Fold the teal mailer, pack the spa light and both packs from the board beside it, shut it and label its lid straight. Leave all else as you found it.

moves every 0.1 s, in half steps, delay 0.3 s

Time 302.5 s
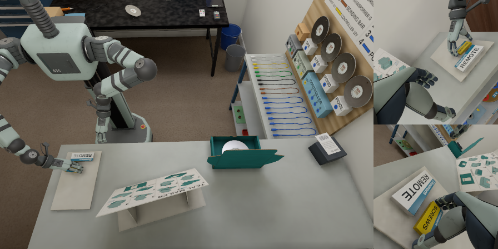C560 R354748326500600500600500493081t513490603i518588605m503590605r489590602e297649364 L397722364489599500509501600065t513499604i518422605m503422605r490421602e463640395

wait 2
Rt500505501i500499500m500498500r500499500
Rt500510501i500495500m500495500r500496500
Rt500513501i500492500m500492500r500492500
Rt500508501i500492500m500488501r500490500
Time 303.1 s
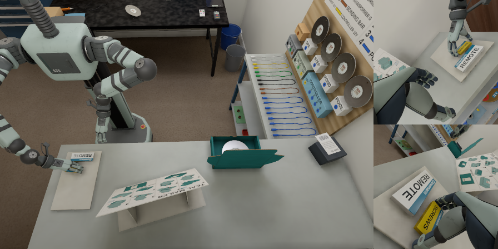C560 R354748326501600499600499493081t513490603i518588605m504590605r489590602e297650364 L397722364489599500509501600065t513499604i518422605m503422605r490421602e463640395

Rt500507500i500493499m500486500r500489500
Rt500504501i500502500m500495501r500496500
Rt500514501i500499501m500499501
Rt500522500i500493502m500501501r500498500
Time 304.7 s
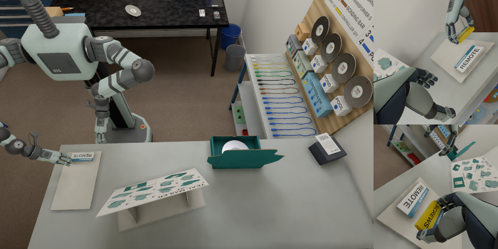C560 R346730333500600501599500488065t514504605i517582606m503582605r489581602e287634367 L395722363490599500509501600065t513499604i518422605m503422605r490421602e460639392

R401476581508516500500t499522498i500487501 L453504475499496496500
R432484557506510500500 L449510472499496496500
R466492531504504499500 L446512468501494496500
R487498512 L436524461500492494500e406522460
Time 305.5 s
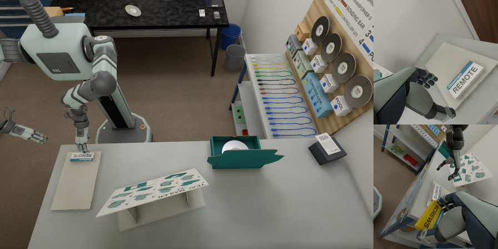C560 R314721358504600509596499471065t513504605i517581606m503582605r489581602e256619389 L373728350496600500501500600065t513499604i518422605m503422605r490421602e427636372

hold
hold
L505498503500500500500
hold
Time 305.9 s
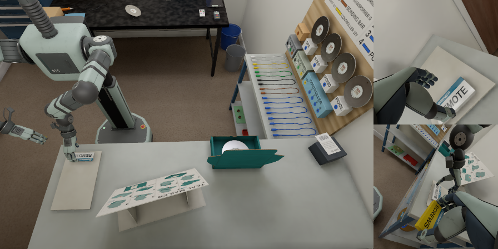C560 R314721358504599509596499471065t513504605i517581606m503582605r489581602e256619389 L359735342500600500498500600065t513499604i518422605m503422605r490421602e409643368

hold
Rt498522498r501495501
hold
hold
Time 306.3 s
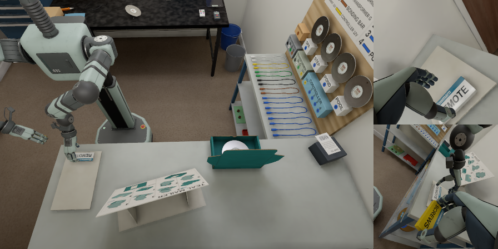C560 R314721358504600509596499471065t513504605i517581606m503582605r489581602e256619389 L360735342500600500497500600065t513499604i518422605m503422605r490421602e408644368

R506496505 L507498502
hold
R503498503
hold
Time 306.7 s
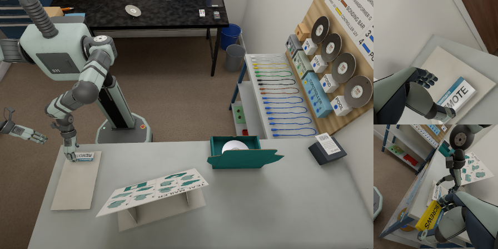C560 R314721358504599509596499471065t512504605i518581606m503582605r489582602e256619389 L360735342500600500498500600065t513499604i518422605m503422605r490421602e408643368

Rt501522498r501495500
L503506503
L504530501
L504550501
L502550501
L502542501
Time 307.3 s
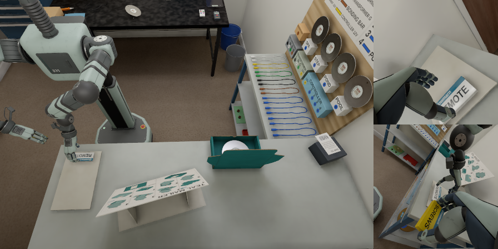C560 R314721358504600509596499471065t512504605i518581606m503582605r490582602e256619389 L360735342500600500498500600065t513499604i518422605m503422605r490421602e409644368

L502532501
L501522502
L503510503
Rt502522498r500494501
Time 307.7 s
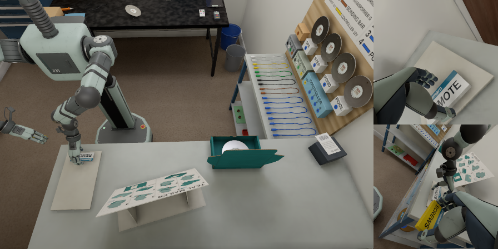C560 R314721358504599509596499471065t512504605i518581606m503582605r490582602e256619389 L361746342500600500498500600065t513499604i518422605m503422605r490421602e407651368

hold
hold
Lt500495500i500502500m500503500r500502500
Lt500492500i500506500m500506500r500506500
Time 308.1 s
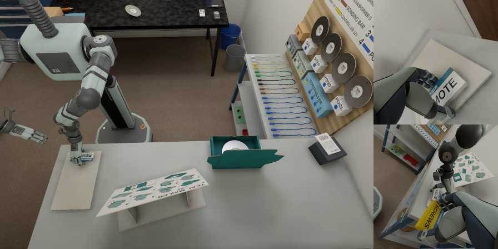C560 R314721358504600509596499471065t512504605i518581606m503582605r490582602e256619389 L361748342500600499498501600065t513499604i518422605m504422605r490421602e407653367

Lt500489500i500509500m500509500r500509500
Lt500488500i500511500m500512500r500511500
Lt500487500i500511500m500512500r500511500
L502502501t500493500i500505500m500510500r500505500
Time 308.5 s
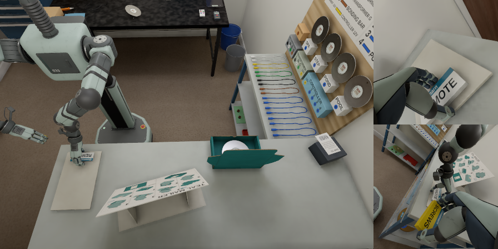C560 R314721358504599509596499471065t514504605i518581606m503582605r489581602e256619389 L361748342500600499498501600062t513498604i518423605m504422605r490422602e407653367

Lt500500501i500499500m500504500r500505500
Lt500493500i500503500m499500500r500501500
Lt501484498i500507499m500501499r500502500
Lt501475496i500512498m500503499r500502499
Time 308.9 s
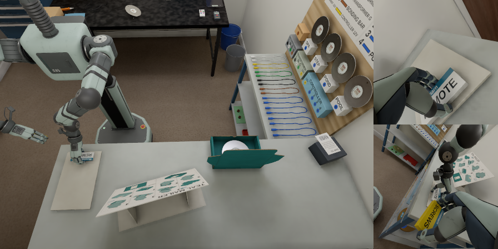C560 R314721358504600509596499471065t514504605i518581606m503582605r489581602e256619389 L360748342500600500498500600045t513492604i517434606m504434605r490434602e407653368

Lm500504499
Lt501476496i500513498m500507499r500503499
L502492501
L502460501
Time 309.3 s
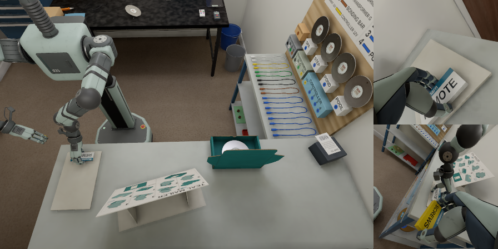C560 R314721358504600509596499471065t514504605i518581606m503582605r489581602e256619389 L360748342500600500498500600044t513491604i518435605m503434605r490434602e407653367

R502498501t499522498r501495500 L506430505e515456502
L516426512498500501500e526452504
L537436524499502502500e549456508
L571446539500506506500
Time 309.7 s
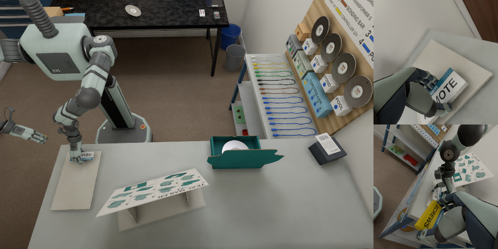C560 R314721358504599509596499471065t514504605i518581606m503582605r489581602e256619389 L361745342500600500498500600043t513490605i518435605m503435605r490435602e408650368

L597454552500510508500
R505498503501502502500 L615460561500512508500
L618466564500512508500e666478585
L599472557502510508500e653492602
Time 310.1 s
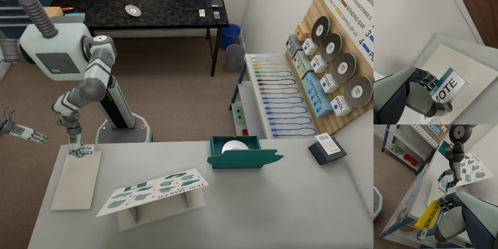C560 R314721358504599509596499471065t513504605i518581606m503582605r490581602e256619389 L369731346498600499500501600042t513490605i518435605m503435605r490435602e420640370

L570478545502506508500
L534488523501504504500
hold
L498500499
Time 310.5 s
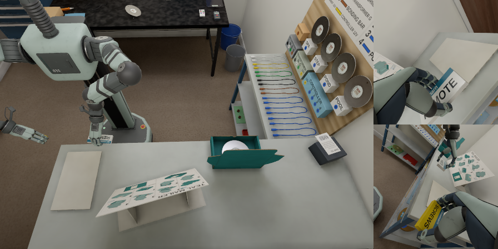C560 R315721358503599510596500471065t513504605i518581606m503582605r490581602e256618389 L393723359491600500508501600042t513490605i518435605m503435605r490435602e453634387

hold
hold
R501498504
hold
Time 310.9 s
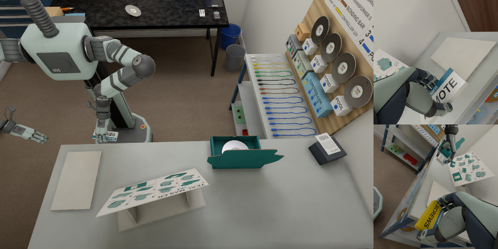C560 R315721358503599510596500471065t513504605i518581606m503582605r490581602e256618388 L397722361489599501510500599042t513490605i518435605m503435605r490435602e462636395

hold
hold
hold
B500503500
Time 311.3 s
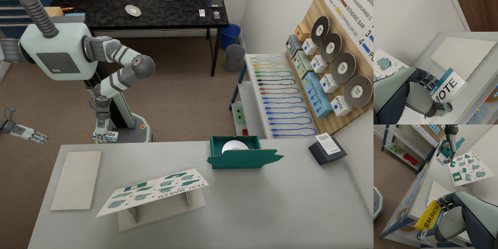C560 R315721358503599510596500471065t513504605i518581606m503582605r490581602e256618388 L397722361489599501510500599042t513490605i518435605m503435605r490435602e462636395

B500508500
B499514500
L506500505 B499519499
B499524499
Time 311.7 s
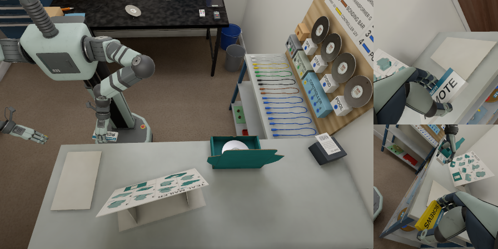C560 R315721358503599510596500471065t513504605i518581606m503582605r490581602e257619388 L397722361490599501510500600042t513490605i518435605m503435605r490435602e462636395

B499529499
B499533500
B499538499
Ri500487501r500494501 B498542499
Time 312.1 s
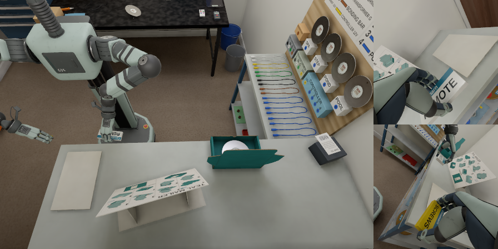C560 R323721359503599510596500470065t513504605i518581606m503582605r490581602e265618389 L405722362490599501510500599042t513490605i518435605m503435605r490435602e470636395

B498546499
B498550499
B498553499
B498557499
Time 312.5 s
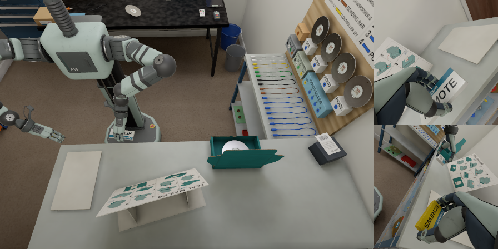C560 R338721360503599510595500470065t513504605i518581606m503582605r490581602e281619391 L421722363490599501510500599042t513490605i518435605m503435605r490435602e486636396

B498560498
B498562498
B498564499
B497565499
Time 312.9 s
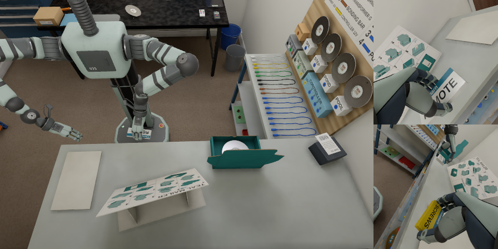C560 R362721362503599510595500470065t513504605i518581606m503582605r489581602e304618393 L444722365490599501511500599042t513490605i518435605m503435605r490435602e509636397

B497568498
B497569498
B498570498
B498570498
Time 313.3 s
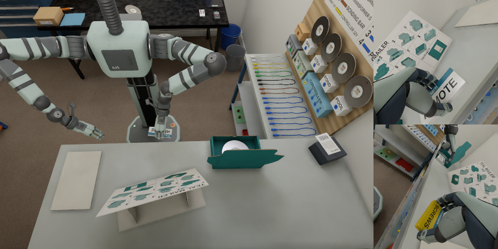C560 R386721364503599510595500470065t513504605i518581606m503582605r489581602e332619395 L468722366490599501511500599042t513490605i518435605m503435605r490435602e537636399

B497570498
B497569499
B497568499
B498567499
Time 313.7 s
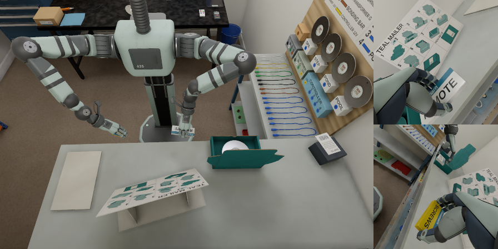C560 R420721366503599510595500469065t513504605i518581606m503582605r489581602e362618397 L502722368490599501512500599042t513490605i518435605m503435605r490435602e567636400

B498566498
B498563498
B497562498
B498558499
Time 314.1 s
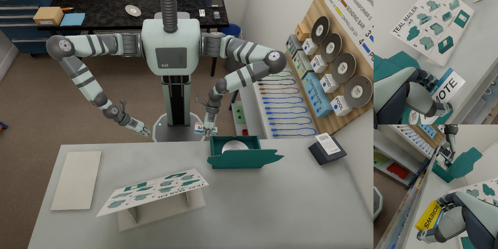C560 R450721368503599510595500468065t513504605i518581606m503582605r489581602e392618400 L532722370490599501512500599042t513490605i518435605m503435605r490435602e597636401

B498556499
B498553499
B498549499
B498544499
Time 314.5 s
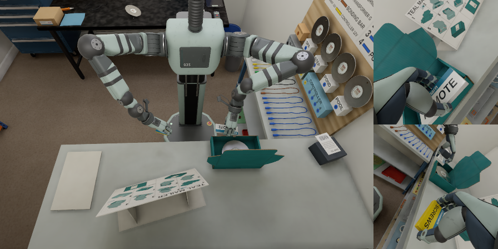C560 R476721370503599510595500468065t513504605i518581606m503582605r489581602e419619401 L559722371489599501513500599042t513490605i518435605m503435605r490435602e624636402

B498540499
B499536499
Lt500476495i499513497m501507498r500502500 B499532499
B499528499
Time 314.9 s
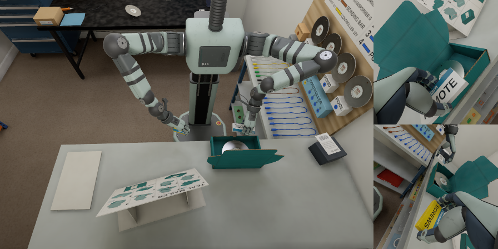C560 R498721371503599510595500468065t513504605i518581606m503582605r489581602e440618403 L580722372489599501513500599042t513490605i518435605m503435605r490435602e646636403

B499523499
B499518500
B500512500
B500507500
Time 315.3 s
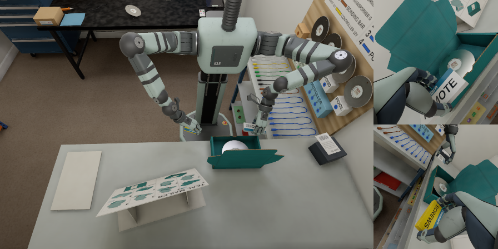C560 R512721372503599510595500467065t513504605i518581606m503582605r489581602e455619404 L594722372489599501513500599042t512490605i517435605m504435605r490434602e660636403

hold
hold
hold
hold
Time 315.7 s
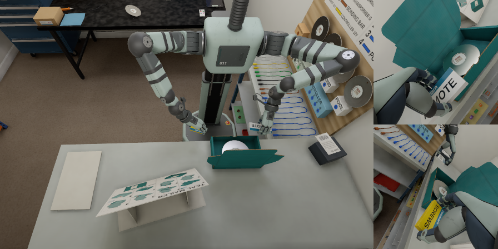C560 R518721372503599510595500467065t513504605i518581606m503582605r489581602e460619404 L600722373489599501513500599042t512490604i517435605m504434605r490434602e666636403

hold
R532500494498494501500
R563502487496488501500
R588504479496484501500
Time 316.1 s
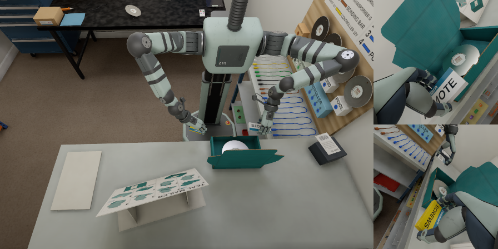C560 R518721372503599510595500467065t513504605i518581606m503582605r489581602e461619404 L600722373490599501513500599042t512490604i517435605m504434605r490434602e666636403

R607504473494482502500
R620504474492480500500
R622504475492478500500
R618504474494478500500
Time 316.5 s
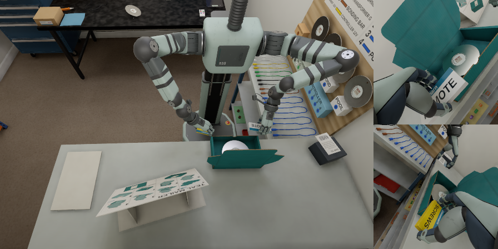C560 R529722369502600508597500475065t513504605i518581606m503582605r489581602e469619397 L600722373490599501513500599042t512490604i517435605m504434605r490434602e666636403

R612504476494480500500
R594502479494484500500
R571502485496488499500
R538500493498492499500
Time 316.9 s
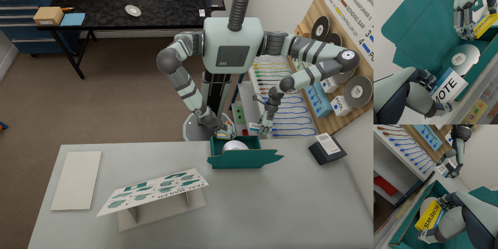C560 R556723362500600503600500491065t513504605i518581606m503582605r489581602e491622386 L600722372490599501513500599042t512490604i517435605m504434605r490434602e666636403

hold
hold
hold
hold
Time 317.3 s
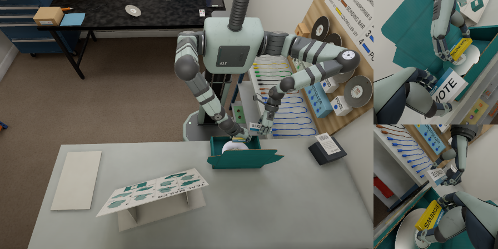C560 R572724358500600501600500501065t513504605i518581606m503582605r489581602e505626382 L600722372489599501513500599042t512490604i517435605m504434605r490434602e666636403

hold
R496500501t500521498i499486502
hold
R494498502
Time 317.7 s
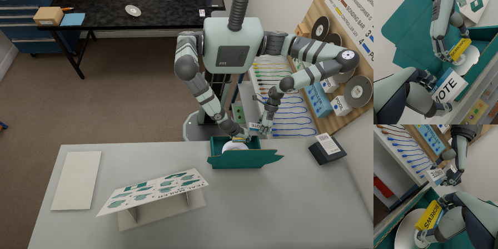C560 R572724358500600500600500501065t513504605i518581606m503582605r489581602e505626382 L600722373490599501513500599042t512490604i517435605m504434605r490434602e666636403

hold
hold
R499500502
R499512502
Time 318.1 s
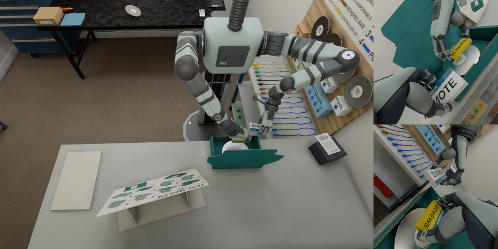C560 R572724358500600500600500501065t513503605i517581606m503582605r489581603e504626382 L600722372489599501513500599042t512490604i517435605m504434605r490434602e666636403

R499536502
R498554501e506546486
R496562501e504556484
R497556503
